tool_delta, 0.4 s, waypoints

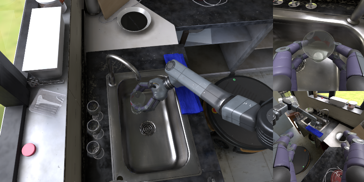R 487 349 932, -52 56 -64, -77 1 64, 151, tips 22 -87 176, 22 87 176, -22 87 176, -22 -87 176. L 25 917 403, -74 64 -20, -26 0 96, 58, tips 22 39 176, 22 -38 175, -22 -38 175, -22 38 175. Camera 1590, 2 89 45, 100 -2 0

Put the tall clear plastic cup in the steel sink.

R500499500500500500500 L485505512500500500485t500492498i500511498m500511498r500490498
